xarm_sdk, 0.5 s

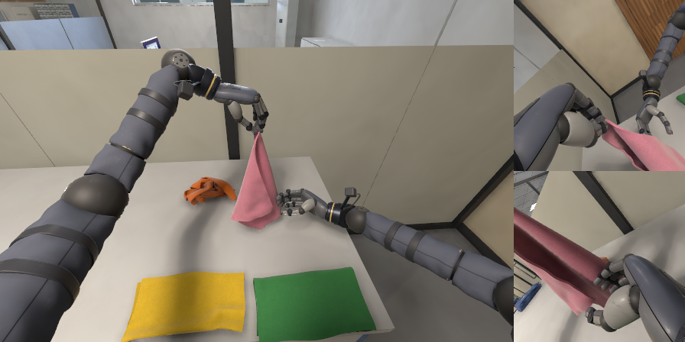R 584 -79 951, -16 97 -17, 99 16 0, 37, tips 15 21 124, 21 73 126, 4 73 125, -12 73 122, -28 76 110. L 630 3 1189, 3 -34 -94, -8 94 -34, 0, tips 18 -45 122, 16 -57 126, 4 -53 123, -12 -51 122, -28 -53 110. Base. Head 0 38. Camera 137 0 1437, 79 0 -62, 0 -100 0
right.set_servo_cartesian([584.5, -79.0, 951.1, -178.6, -80.1, 97.9])
right.set_gripper_position(327)
right.move_thumb(15.0, 21.0, 124.2)
right.move_index(21.1, 73.0, 126.0)
right.move_middle(4.1, 72.8, 125.0)
right.move_ring(-12.4, 73.4, 121.7)
right.move_little(-27.6, 75.6, 109.6)
left.set_servo_cartesian([630.4, 3.5, 1188.8, -159.9, 0.2, -174.9])
left.set_gripper_position(0)
left.move_thumb(17.8, -44.9, 122.5)
left.move_index(16.0, -57.2, 125.6)
left.move_middle(3.8, -52.8, 123.1)
left.move_ring(-12.4, -50.9, 121.8)
left.move_little(-28.0, -52.6, 109.5)
base.move(0.0, 0.0, 0.0)
head.move(0.1, 38.0)

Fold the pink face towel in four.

right.set_servo_cartesian([578.8, -41.9, 950.9, -178.7, -79.9, 97.9])
right.move_thumb(15.1, 20.1, 124.1)
right.move_index(21.1, 72.5, 126.1)
right.move_middle(4.0, 72.2, 125.0)
right.move_ring(-12.5, 73.9, 121.7)
right.move_little(-27.5, 76.2, 109.6)
left.set_servo_cartesian([630.1, 3.4, 1189.1, -159.9, 0.2, -174.9])
left.move_thumb(19.3, -70.2, 108.8)
left.move_index(19.4, -37.5, 117.5)
left.move_middle(4.3, -49.0, 121.1)
left.move_ring(-12.4, -50.8, 121.8)
head.move(0.1, 38.1)
